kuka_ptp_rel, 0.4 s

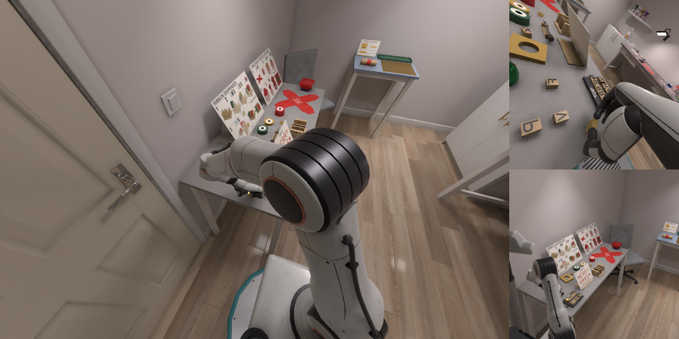R joints -59 25 110 -60 78 112, 416 339 30, 0 0 -100, 61 -79 0, 10, tips 24 44 155, 25 89 157, 9 62 105, -14 57 93, -31 56 84. Torso joints 460. Base. Camera 13 183 721, 60 21 -77, 33 -95 0

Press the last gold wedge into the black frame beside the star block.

GRIP(3.4)
SET_thumb({thumb_x 1.1, thumb_y 6.6, thumb_z -1.4})
SET_index({index_x 2.7, index_y -11.6, index_z -2.1})
SET_middle({middle_x 0.1, middle_y -1.1, middle_z -5.4})
SET_ring({ring_x 0.0, ring_y 0.0, ring_z -4.2})
SET_little({little_x 0.2, little_y 0.9, little_z -3.6})
